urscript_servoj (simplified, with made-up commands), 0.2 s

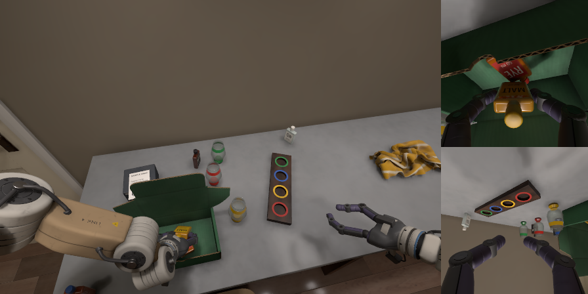R joints -58 43 25 122 -23 -1 -53, 269 -382 1051, 74 34 -58, -42 91 0, 26, tips 0 -22 146, 0 21 147. L joints 66 2 -129 95 -38 -60 67, 339 62 929, 54 -14 -83, 26 97 0, 44, tips 0 30 146, 0 -31 146. Torso joints 727. Base. Head -11 48. Camera 89 -18 1595, 66 -13 -74, -20 -98 0
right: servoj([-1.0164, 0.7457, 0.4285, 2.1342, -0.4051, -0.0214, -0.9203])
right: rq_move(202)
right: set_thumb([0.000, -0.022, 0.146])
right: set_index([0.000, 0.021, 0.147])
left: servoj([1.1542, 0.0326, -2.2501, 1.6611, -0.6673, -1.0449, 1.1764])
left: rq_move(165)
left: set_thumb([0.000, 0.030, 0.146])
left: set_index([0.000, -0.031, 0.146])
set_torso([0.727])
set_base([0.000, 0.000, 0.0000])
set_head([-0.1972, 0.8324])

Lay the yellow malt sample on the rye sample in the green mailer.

right: servoj([-1.0170, 0.7476, 0.4310, 2.1347, -0.4063, -0.0214, -0.9172])
right: set_index([0.000, 0.021, 0.146])
left: servoj([1.1281, 0.0523, -2.1891, 1.6257, -0.7241, -0.9450, 1.1505])
left: rq_move(195)
left: set_thumb([0.000, 0.017, 0.143])
left: set_index([0.000, -0.012, 0.142])
set_base([0.000, 0.000, 0.0005])
